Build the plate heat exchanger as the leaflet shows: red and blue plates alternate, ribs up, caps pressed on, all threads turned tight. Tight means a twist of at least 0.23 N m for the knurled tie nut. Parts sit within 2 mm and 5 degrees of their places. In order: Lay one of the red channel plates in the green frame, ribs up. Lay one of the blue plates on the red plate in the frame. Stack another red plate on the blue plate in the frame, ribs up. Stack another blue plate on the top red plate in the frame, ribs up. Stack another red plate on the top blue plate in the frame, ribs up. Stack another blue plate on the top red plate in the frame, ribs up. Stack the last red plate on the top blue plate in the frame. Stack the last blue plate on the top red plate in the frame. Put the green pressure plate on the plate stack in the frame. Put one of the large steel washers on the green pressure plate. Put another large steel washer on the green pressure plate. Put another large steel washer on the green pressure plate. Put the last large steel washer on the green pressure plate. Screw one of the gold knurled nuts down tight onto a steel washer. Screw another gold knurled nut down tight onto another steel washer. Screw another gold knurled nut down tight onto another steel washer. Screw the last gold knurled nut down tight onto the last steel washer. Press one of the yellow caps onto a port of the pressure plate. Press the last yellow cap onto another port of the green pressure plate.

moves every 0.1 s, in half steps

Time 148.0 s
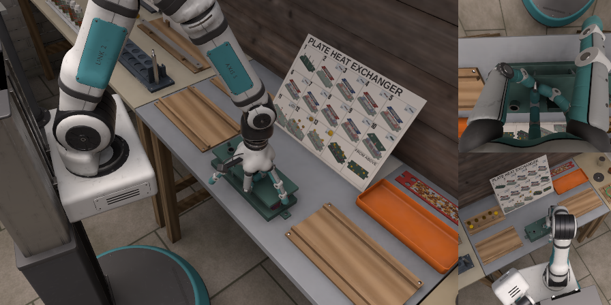C546 R521707421500600500531500595011t500487633i601467639m508511633r492511633l402468641e465560411

Rt500496500i505498496m502503500r497503500l494498496
Rt500495500i508497494m502503500r497504500l490497492
Ri508497493l488496491
Ri507498494l490497492
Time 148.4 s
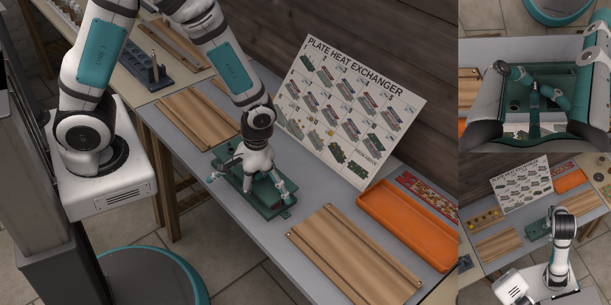C546 R521707421500600500531500595020t500482633i608465634m510514632r490514632l392465633e465560411

hold
Rl497499497
Ri503499497
hold
Rl499500499
Ri503499497
R500496500
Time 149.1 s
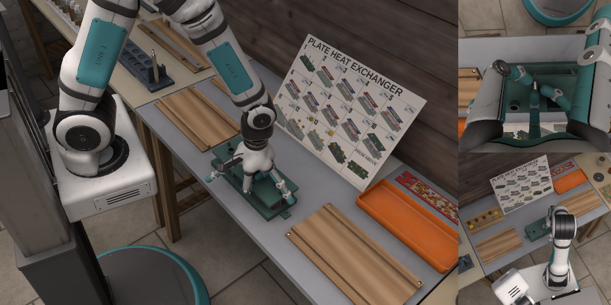C546 R521707421500600500531500595020t500482633i610464632m510514633r489515633l388463629e465560411

R500482500
R497468504500502500500
R494462525500504500500
R492464549500506500500t500499500m501501500r499501500
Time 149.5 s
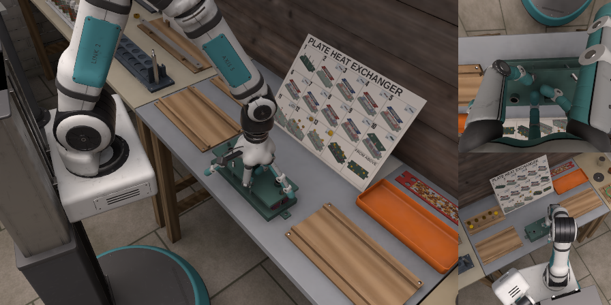C546 R520701423500600500532500595020t500482633i612464630m510515633r489515633l387463629e460558412

R491478576502510498500
R488492593502512498500
R487496601502514500500t500499500m501501500
R487498603504514501500
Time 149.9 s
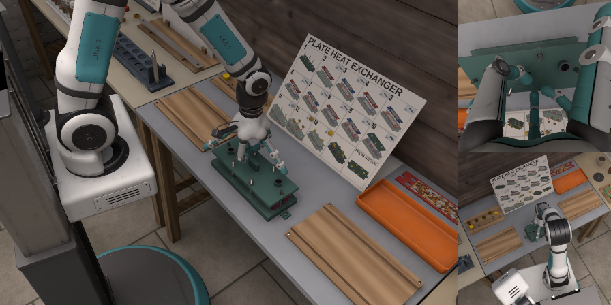C546 R518698443501600500540499591023t500481633i612464630m511515633r488516633l387463629e457557417

R487500603504514501500
R487500601504514499500
R487500601504514499500
R489498602504514501500
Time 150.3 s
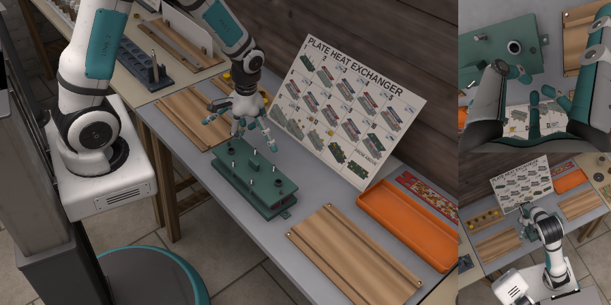C546 R515698466502600502550498587024t500480633i612464630m512516633r488516633l387464629e459560426

R489498602502514500500
R487498601502514498500
R487498601504512499500
R487498601504512499500
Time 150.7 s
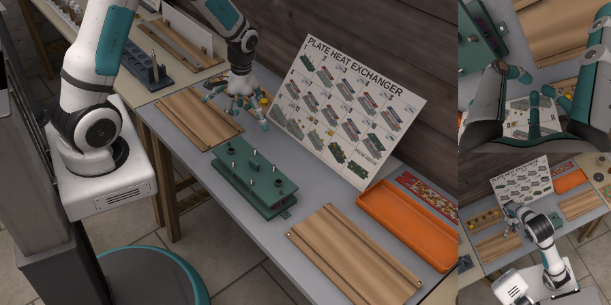C546 R513698489503600502559497581024t500480633i612464630m512516633r488516633l387464629e460564436

R487500601504514501500
R487500601504514501500
R487498601502514498500
R487498601502514498500
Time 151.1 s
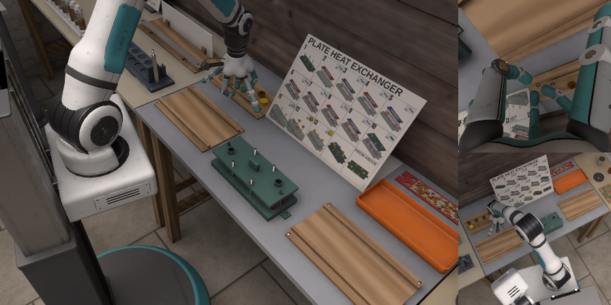C546 R510698512503600503567495574024t500480633i612464630m512516633r488516633l387464629e461570448

R487502599502514498500
R487508599502512498500
R488516597504512499500
R488526593504512499500
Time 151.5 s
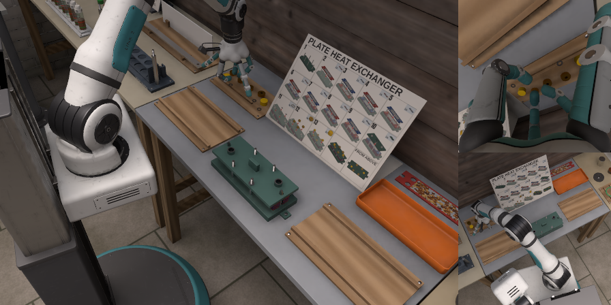C546 R508701535505600503574494567024t500480633i612464630m512516633r488516633l387464629e462579461

R489542579502512498500
R492556561502508498500
R496554534502504498500
R498540512
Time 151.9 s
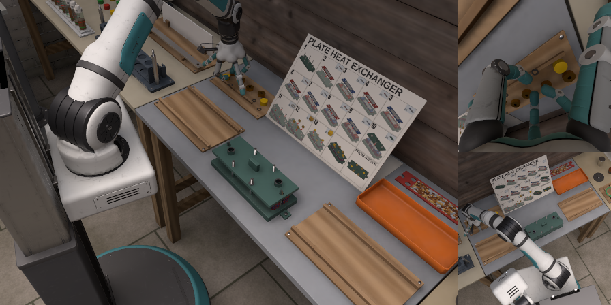C546 R506712549506600503578493562024t500480633i612464630m512516633r488516633l387464629e463592471

R498520500502500500500
hold
R501498496
hold
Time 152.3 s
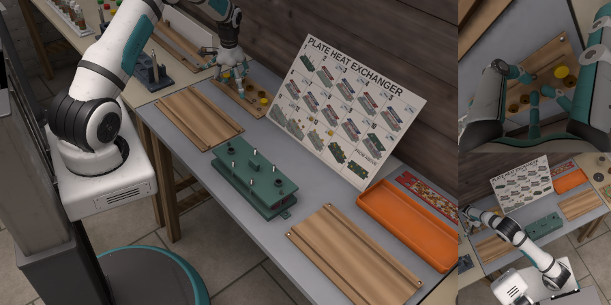C546 R506715549506600504579493562024t500480633i612464630m512516633r488516633l387464629e464594472

hold
R499510496
R499524496
R501526496
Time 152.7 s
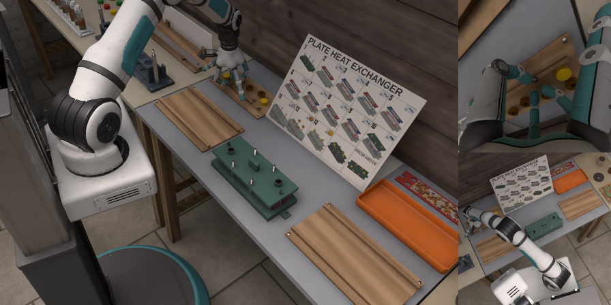C546 R506718549506600504578493562024t500480633i612464630m512516633r488516633l387464629e464595473

R500518498
R500510498
hold
hold
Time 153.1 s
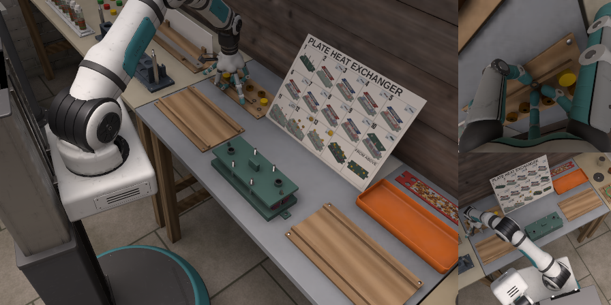C546 R506721549506600504578493562024t500480633i612464630m512516633r488516633l387464629e465597474

Rt500502500i501500499m499499500r501499500
Rt500505500m497496500r503496500
hold
Rt500505500m497496500r503496500
Rt500505500i502499498m497496500r503496500
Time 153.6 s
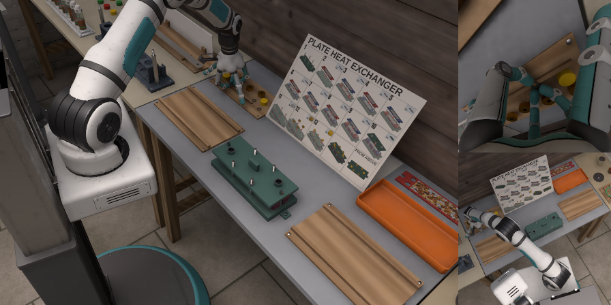C546 R506721549506600504578493562014t500485633i611464631m509513633r491512633l387464629e465597474

Rt500505500m497496500r503496500
Rt500505500m497496500r503496500
Rt500501498m499498498r501499498
Rt500502497i498501502m498497496r502498496l504501503
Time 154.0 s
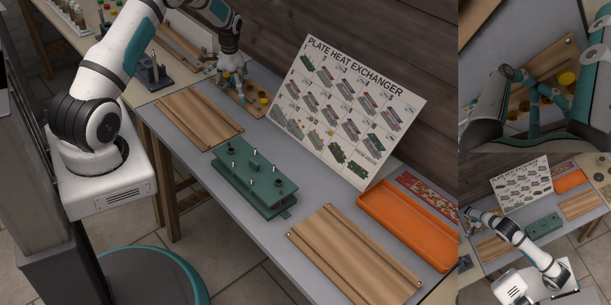C546 R506720549506600504578493562009t500488634i612464630m508511635r492510634l387464629e465596474

Rt500502497i496501504l505502505
Ri494502505r502498498l506502505
Ri495502504l506502505
Ri496501503l506502505
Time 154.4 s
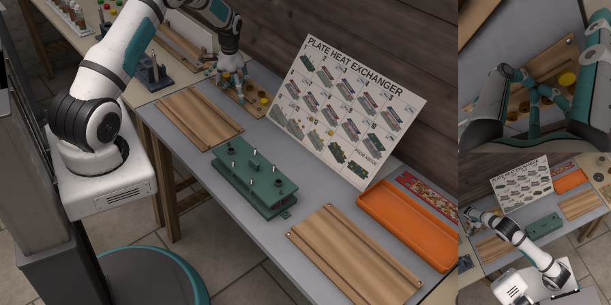C546 R506721549506600504578493562010t500488632i607465635m508511633r492510632l393466634e465597474

Ri495502504l506502505
Ri494502504l506502504
R498496498
R498480498
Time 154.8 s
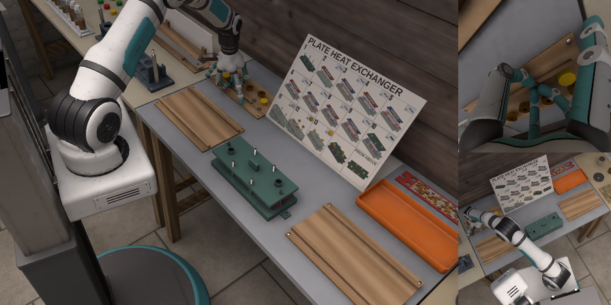C546 R506721549506600504578493562010t500488632i601468639m508511633r492510633l400468639e465597474

R499462496i497501502l503501502
R502444490
R503432482
R508434467
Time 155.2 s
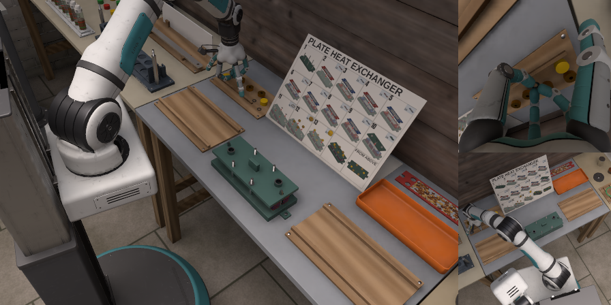C546 R507710547506600504578493562010t500488632i598468641m508511633r492510633l402468641e463590470

R510446451
R514458440500502502500
R518466430
R520476418498502502500
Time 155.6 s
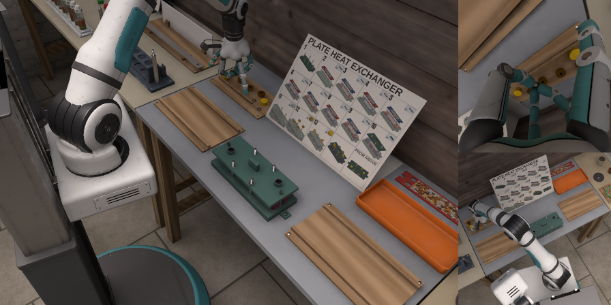C546 R510700535505600504579493561010t500488632i598468641m508511633r492510633l403469641e463579460

R524480407
R525486399
R526492397498502502500
R526496397
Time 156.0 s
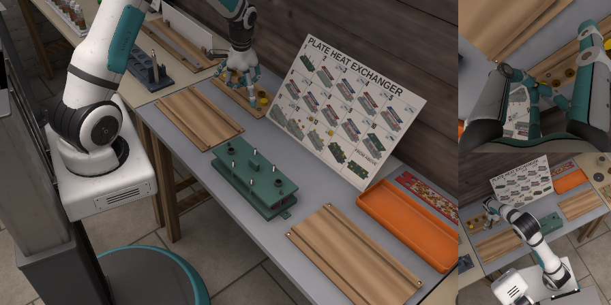C546 R516697514504600504580494560010t500488632i598468641m508511633r492510633l403469641e463571449

R526498397498502502500
R526498397
R526498397498502502500
R526498397
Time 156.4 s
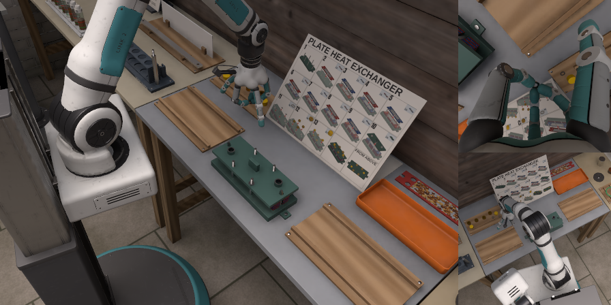C546 R521697491503600503580496559010t500488632i598468641m508511633r492510633l403469641e464566438

R526498397498502502500
R526498397
R527498397
R527498397498502502500
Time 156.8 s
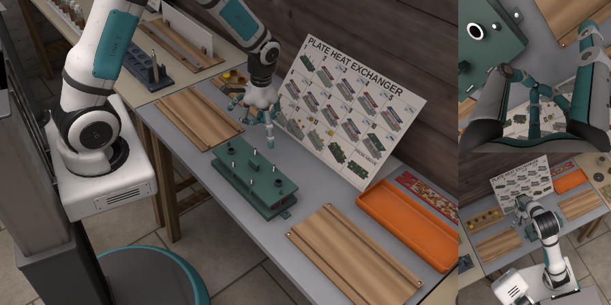C546 R527697469502600502581497559010t500488632i598468641m508511633r492510633l403469641e465563428

R526498397
R526498397
R525500399498502500500
R525502403496502501500
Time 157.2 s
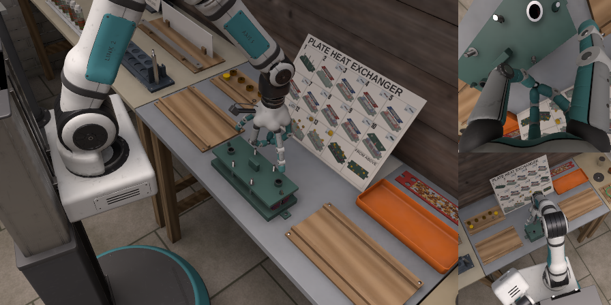C546 R533697446501600502582498558010t500488632i598468641m508511633r492510633l403469641e466561420

R521506414
R514514443
R505522470
R502516490
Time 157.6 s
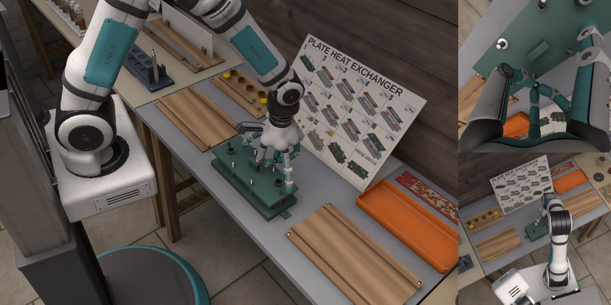C546 R536701433500600500582500557010t500488632i598468641m508511633r492510633l403469641e470563416

hold
hold
R498498498
hold
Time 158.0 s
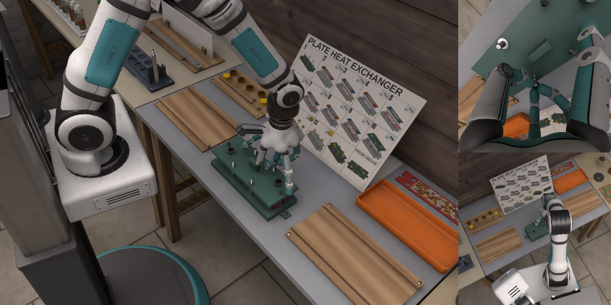C546 R536701433500600500582500557010t500488632i598468641m508511633r492510633l403469641e470563416

R498502498
R498506498
R498508500
R498508500
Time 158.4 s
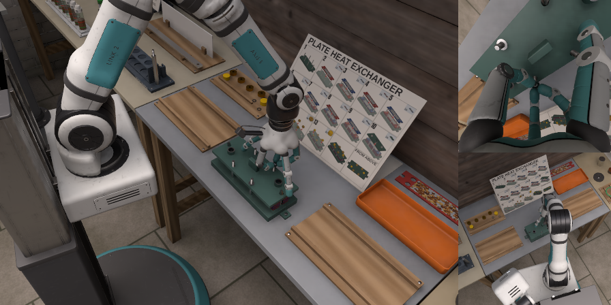C546 R536703433500600500582500557010t500488632i598468641m508511633r492510633l403469641e471563416

hold
hold
hold
R500504498
R500510498
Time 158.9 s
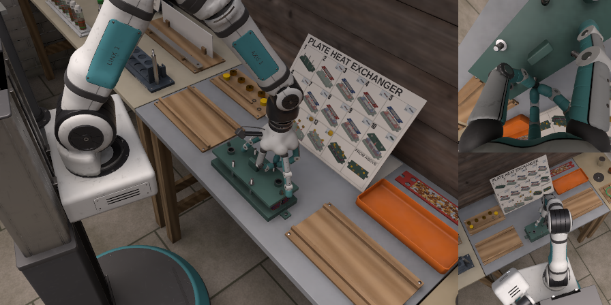C546 R536704433500600500582500557010t500488632i598468641m508511633r492510633l403469641e472564417

R498514498
R498514498t500502499m499498498r501499499
R498510498t500501500m500499500r500499500
Rt500499500m500501500r500501500
